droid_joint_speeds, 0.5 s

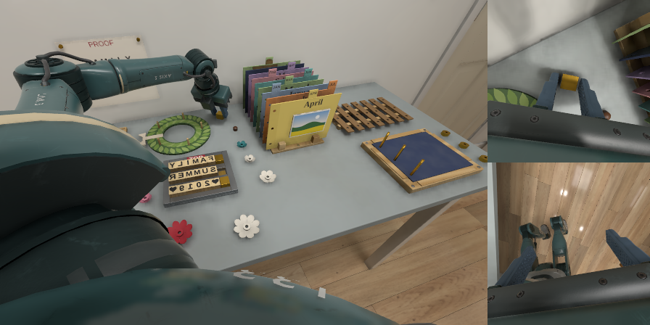R joints -5 131 38 112 -41 96 -139, 318 -269 1135, 0 0 -100, 0 -100 0, 110. L joints 71 78 -80 83 -105 60 -150, 508 549 824, 38 15 -91, 35 -94 0, 32. Torso joints 308. Base. Head 42 46. Camera 89 55 1237, 52 47 -71, 67 -74 0

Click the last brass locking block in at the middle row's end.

[0.00, 0.00, 0.00, 0.00, 0.00, 0.00, 0.00, 0.00, 0.16, -0.40, 0.04, -0.68, 0.29, 0.67, -0.42, 0.71, 0.000, 0.000, 0.000, 0.000, 0.00, 0.00]
